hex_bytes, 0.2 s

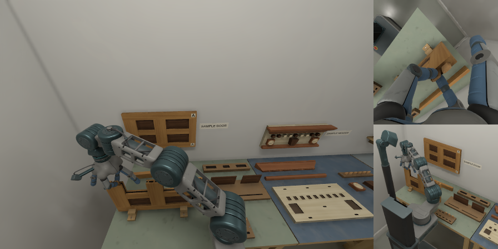R -325 518 351, -1 100 1, -5 -1 100, 0, tips 0 -7 155, 98 0 156, 0 12 155, -98 0 156. Base. Camera 783, 0 52 86, 100 0 0

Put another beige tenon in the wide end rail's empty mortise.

80980175B800800800FFF8006B59158008008008009D69E2800800800800800800
